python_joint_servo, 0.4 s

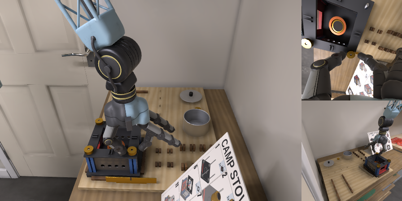R joints -15 34 -21 121 26 27 -31, 616 -17 141, 4 0 -100, 99 11 4, 35, tips 0 -30 176, 30 125 157, 0 28 179, -30 125 157. Torso joints 589. Base. Camera 646 -483 634, 5 81 -58, 100 -7 -2
arm.servo_j([-0.270, 0.585, -0.361, 2.120, 0.448, 0.466, -0.545])
arm.gripper.move(0.035)
arm.move_thumb(0.000, -0.030, 0.176)
arm.move_index(0.030, 0.125, 0.157)
arm.move_middle(0.000, 0.028, 0.179)
arm.move_ring(-0.030, 0.125, 0.157)
torso.move(0.589)
base.move(0.000, 0.000, 0.000)

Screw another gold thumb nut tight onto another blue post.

arm.servo_j([-0.042, 0.562, -0.107, 2.113, 0.205, 0.451, -1.224])
